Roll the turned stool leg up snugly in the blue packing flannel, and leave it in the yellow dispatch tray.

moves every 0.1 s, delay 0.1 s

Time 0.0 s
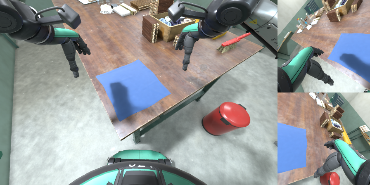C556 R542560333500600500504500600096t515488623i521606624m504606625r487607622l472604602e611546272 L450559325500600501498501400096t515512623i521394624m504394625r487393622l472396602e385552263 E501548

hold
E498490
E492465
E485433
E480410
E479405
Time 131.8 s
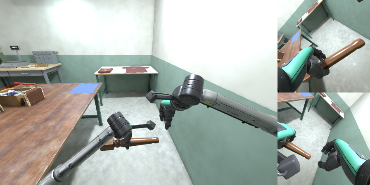C525 R530573337500600501492499600034t515522624i521571625m504571625r488572622l472574609e607551280 L488603337500600500510500400029t515478624i524434625m506433625r490457556l478458551e425589269 E495520

B545499500
B545500499
B545500500
B546500500
B546499500
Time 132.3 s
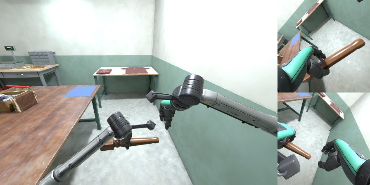C525 R530573337500600501492499600034t515522624i521571625m504571625r488572622l472574609e607551280 L488603337500600500510500400029t515478624i524434625m506433625r490457556l478458551e424589269 E495520

B546499500
B545499500
B545500499
B546500499
B546500500
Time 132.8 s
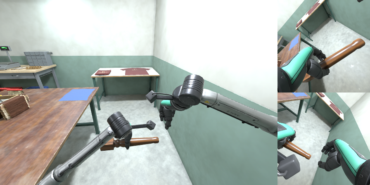C525 R530573337500600501492499600034t515522624i521571625m504571625r488572622l472574609e607551280 L487603337500600500510500400029t515478624i524434625m506433625r490457556l478458551e424589269 E495520

B545499500
B545499500
B545499500
B545500500
B545500500
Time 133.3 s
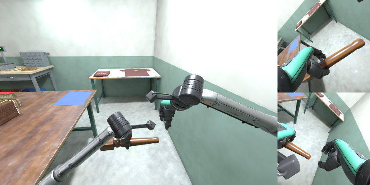C525 R530573337500600501492499600034t515522624i521571625m504571625r488572622l472574609e607551280 L487603337500600500510500400029t515478624i524434625m506433625r490457556l478458551e424589269 E495520

B545500500
B544499500
B543499500
B543499500
B543500499
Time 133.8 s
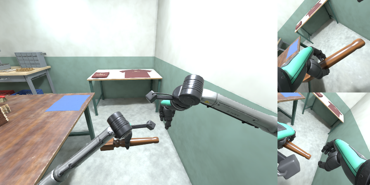C525 R530573337500600501492500600034t515522624i521571625m504571625r488572622l472574609e607551280 L488603337500600500510500400029t515478624i524434625m506433625r490457556l478458551e424589269 E495520

B543500499
B542500500
B542499500
B541499500
B541500500
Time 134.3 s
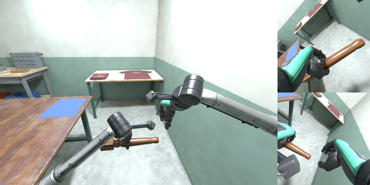C525 R530573337500600501492499600034t515522624i521571625m504571625r488572622l472574609e607551280 L488603337500600500510500400029t515478624i524434625m506433625r490457556l478458551e425589269 E495520

B540500500
B539499500
B539499500
B539500500
B537500500
